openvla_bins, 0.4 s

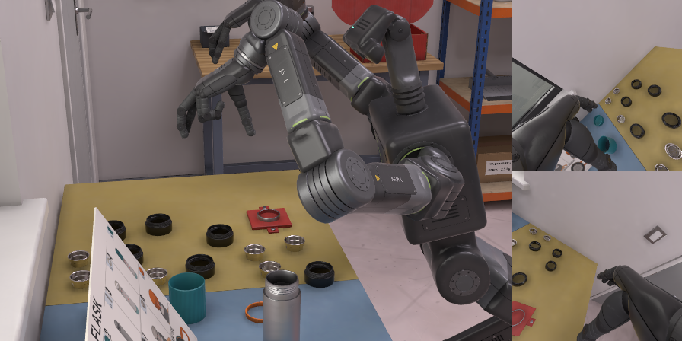R -32 -252 1795, 0 92 38, -100 1 0, 96, tips 15 -12 123, 21 106 124, 4 106 125, -13 107 122, -28 104 102. L -69 -74 1448, 0 93 37, 100 1 -2, 96, tips 15 12 123, 24 -105 124, 6 -106 125, -10 -40 66, -21 -39 60. Base. Camera 794, 0 -93 -38

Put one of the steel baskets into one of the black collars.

128 128 128 128 128 128 255 128 128 128 128 128 128 128 128 128 128 128 128 128 128 128 124 157 164 108 172 152 255 128 128 128 128 128 128 128 128 128 128 128 127 128 127 128 128 128 128
